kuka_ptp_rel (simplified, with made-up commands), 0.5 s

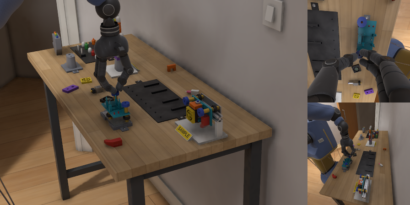R joints 141 30 -124 122 -63 33 -16, 619 -122 101, 0 0 -100, -98 -22 0, 4, tips 0 -14 177, 15 12 177, -15 13 178. Torso joints 404. Base. Camera 450 -1667 759, 17 89 -42, 98 -21 -5

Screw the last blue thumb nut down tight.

PTP_REL {A1 -1.92, A2 1.44, A3 2.86, A4 -0.03, A5 -3.00, A6 -0.68, A7 51.19}
GRIP(4.1)
SET_index({index_x 0.0, index_y 0.9, index_z 0.3})
SET_middle({middle_x 0.0, middle_y -0.3, middle_z -1.3})
